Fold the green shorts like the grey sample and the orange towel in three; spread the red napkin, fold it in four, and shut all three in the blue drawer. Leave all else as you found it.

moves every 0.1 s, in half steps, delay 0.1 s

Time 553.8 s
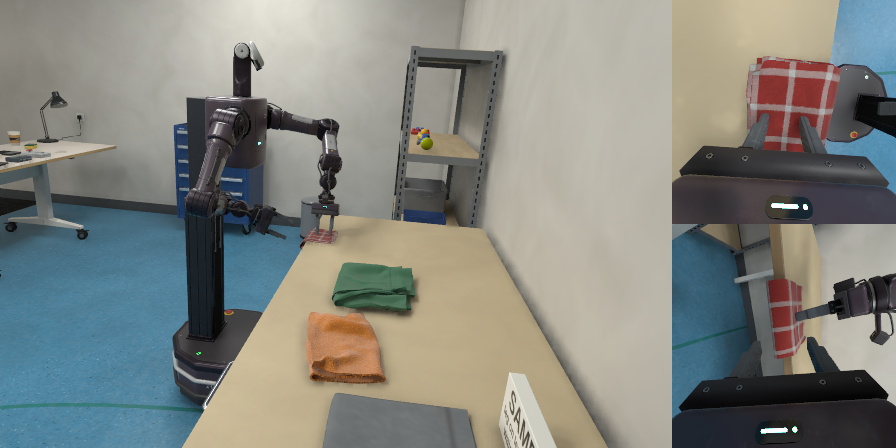C517 R462650701593536501536407495066e392607630 L497653703498598481401501514044e494555784

R513516511494512490500e476518554 L501472506
R513514511494512490500e479518554 L501470506501500497503
R515512510493514492500e485516553 L506466510500500493500
R517510509495514496505e488514551 L508460518499500487504
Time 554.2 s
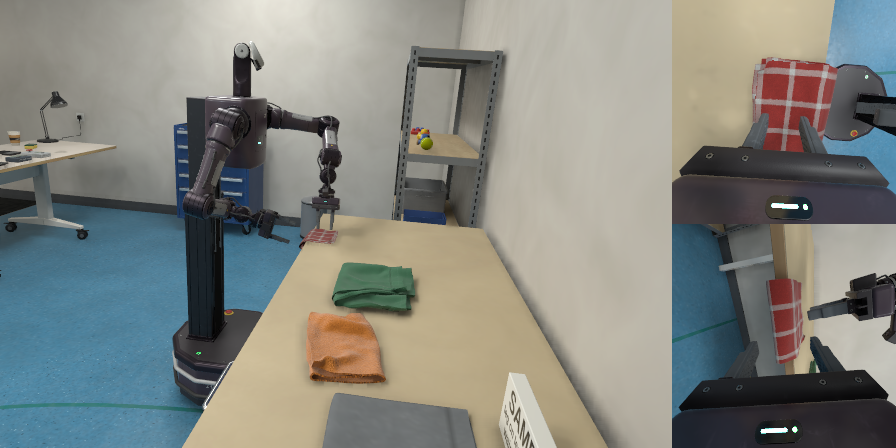C517 R465654703595528490528404496075e386611642 L498647704500598481401503514044e494551786

R521510508497514499500e488512551 L512456528500500484500
R524510509496512500503e487510552 L514452536501500486500
R527506507496512500500e487508552 L515450538499500487500
R527504503497512499500e488504551 L514454540501500486504
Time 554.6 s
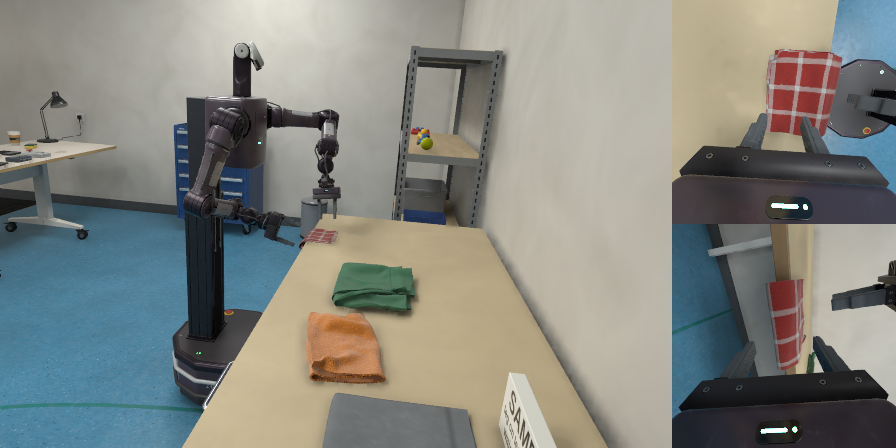C517 R471656705594527480527404497083e383614654 L501637711511597480402514514048e494545792

R531500501497508499500e492502537 L512460544501500486500
R533498497e494500522 L512462544501500486500
R535496496e495500515 L510464545502500487500
R535496496e495500515 L509466546502500487503
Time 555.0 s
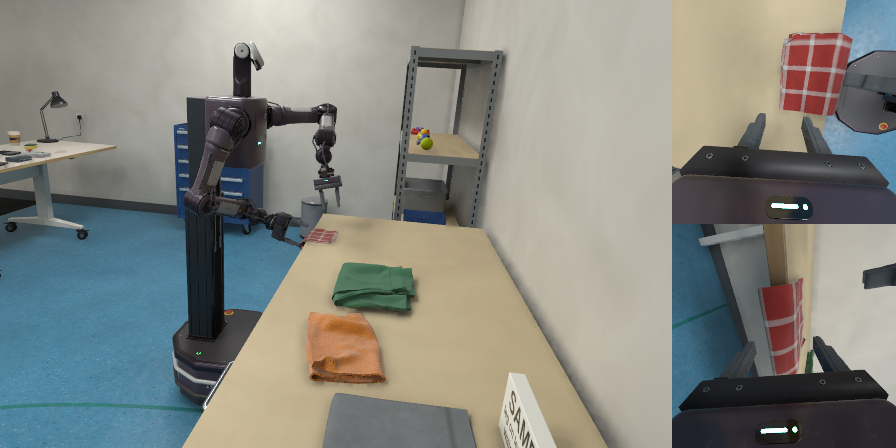C517 R478657705593526474526404497083e381614662 L504628721522596481404525514052e491539802

R526496496e497500511 L506472543500500488500
R517496497500500500492e498500508 L505478536500500488500
R506494499e492498507 L503484528501500490500
R498494501502500499484e490496506 L503486521500500493500
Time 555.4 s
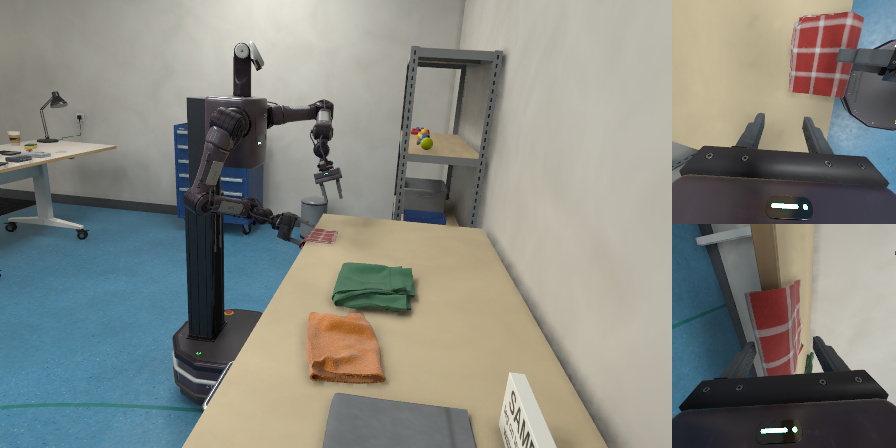C517 R484656705593526474526404497083e380614665 L506622730530593481407533514055e487535812

R495492499e489496502 L501490518500500496500
R493490500500500500485 L499492514500500496500
R491490501 L499492510500500496500
R491492501500500500489 L500494507500498496500
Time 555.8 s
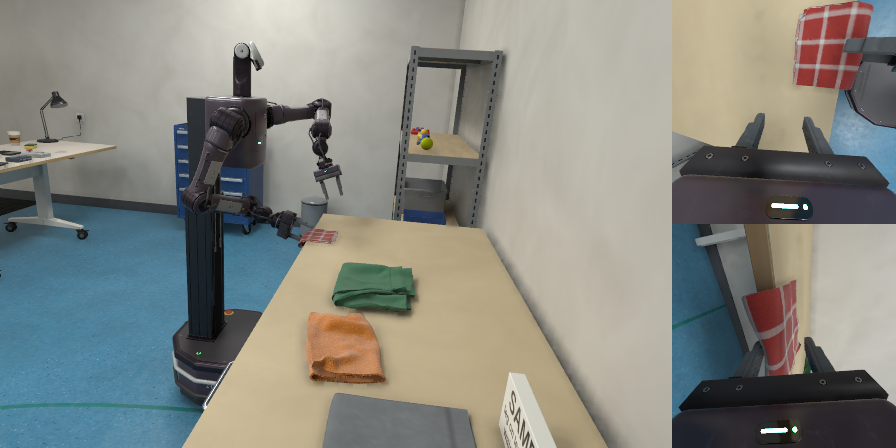C517 R483654705593526474526404496058e378613666 L507620734534592480408537514055e485534817

R493492500500500504500 L500496504
R493492500502498511489 L499498503
R493492500503500512500 L498498501
R493494500503500512500
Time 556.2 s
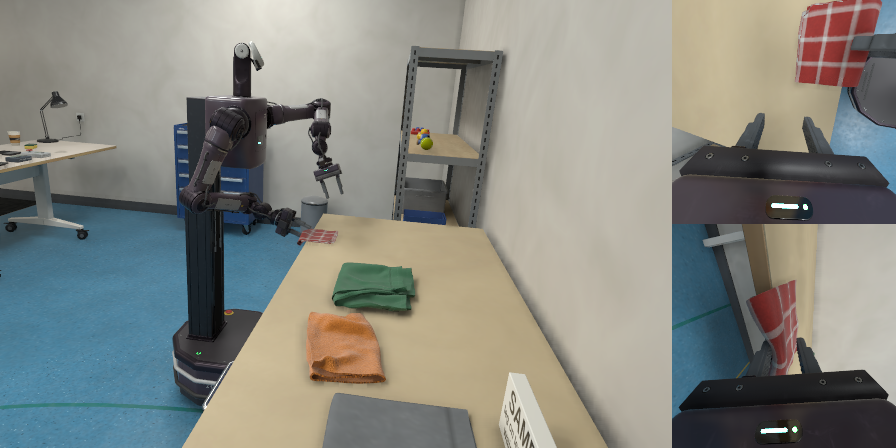C517 R482653705592532475532405496036e376613665 L507620735536591480409538513055e484534818

R496496500 L497498499
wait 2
R499498498
hold
L499498498
L498498497
hold
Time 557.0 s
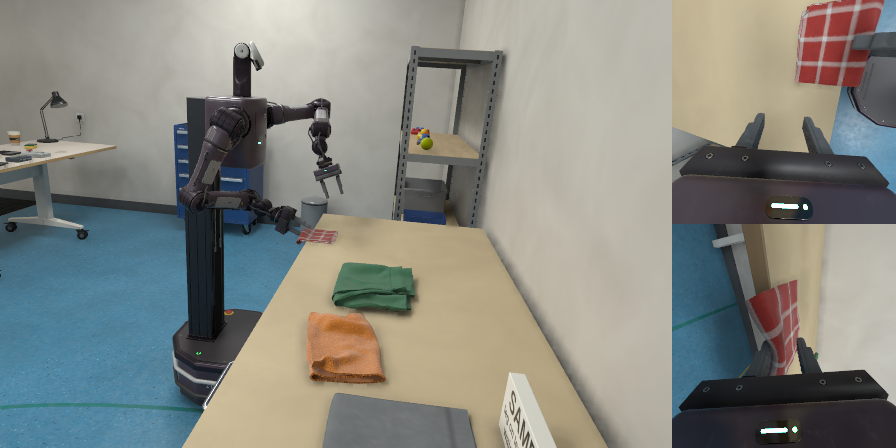C517 R481652705590536475536407495036e375612664 L507619735535591481409538513055e484534819

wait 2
R497500499500500500492
R498500497500502500484
hold
R496498498500500500474
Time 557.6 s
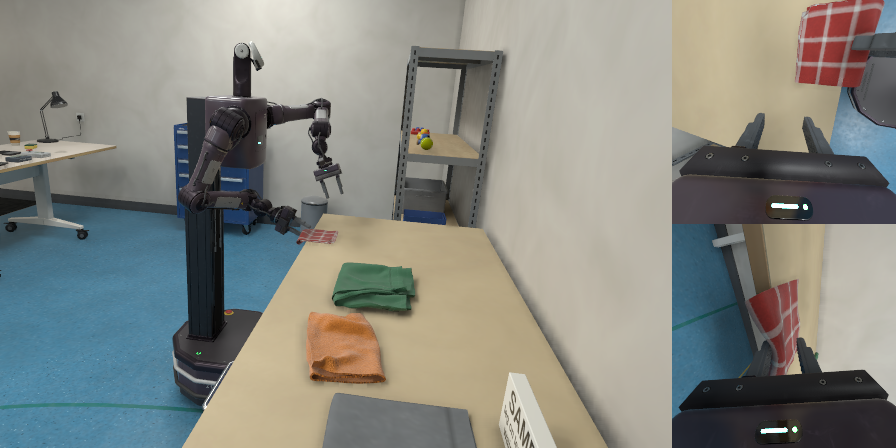C517 R481652705590536475536407495036e375612665 L507619735536591481409538513055e484534818

R495500499
R496504500500500500481
R496506500
R495504499
